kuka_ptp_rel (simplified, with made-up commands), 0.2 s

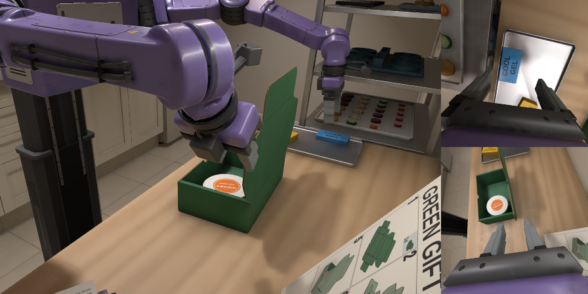R joints 96 29 79 37 107 105 -120, 663 -213 213, -4 64 -76, 100 5 -1, 40. L joints 103 36 47 46 97 78 -16, 668 428 97, 13 6 -99, 6 -100 -5, 93. Torso joints 815. Base. Camera 868 -621 443, -45 79 -43, 86 51 4

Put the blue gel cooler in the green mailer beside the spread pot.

R: PTP_REL {A1 0.05, A2 0.25, A3 0.04, A4 0.41, A5 0.02, A6 -0.16, A7 0.18}
L: PTP_REL {A1 -4.95, A2 -1.88, A3 1.40, A4 -4.96, A5 1.45, A6 -1.99, A7 -1.64}
